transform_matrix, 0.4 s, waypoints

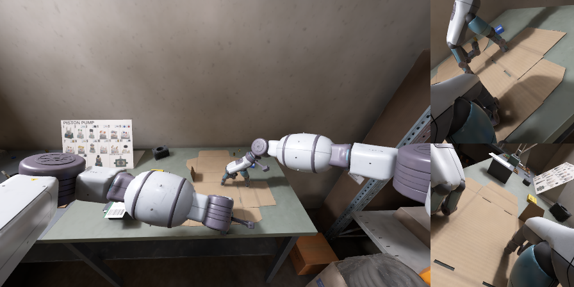R 752 -102 20, 0 1 -100, 7 100 1, 77, tips 24 -10 151, 22 120 155, 9 54 93. L 558 -44 -5, -6 2 -100, -99 16 6, 7, tips 24 -26 132, 30 -52 80, 8 -54 93. Base. Head 0 33. Camera 211 0 622, 84 0 -54, 0 -100 0
right matrix: -0.998 0.068 0.004 0.752 0.068 0.998 0.014 -0.102 -0.003 0.014 -1.000 0.020; gripper: 0.077; thumb: 0.024 -0.010 0.151; index: 0.022 0.120 0.155; middle: 0.009 0.054 0.093
left matrix: -0.161 -0.985 -0.058 0.558 -0.987 0.161 0.017 -0.044 -0.007 0.060 -0.998 -0.005; gripper: 0.007; thumb: 0.024 -0.026 0.132; index: 0.030 -0.052 0.080; middle: 0.008 -0.054 0.093
base: 0.000 0.000 0.000
head: -0.001 0.575

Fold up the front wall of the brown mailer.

right matrix: -0.998 0.068 -0.003 0.751 0.068 0.998 0.003 -0.103 0.003 0.002 -1.000 0.010; gripper: 0.075; thumb: 0.026 -0.009 0.152; index: 0.024 0.118 0.155
left matrix: -0.166 -0.985 -0.053 0.567 -0.986 0.165 0.019 -0.050 -0.010 0.055 -0.998 -0.007; thumb: 0.024 -0.026 0.133; index: 0.030 -0.051 0.079; middle: 0.009 -0.055 0.093
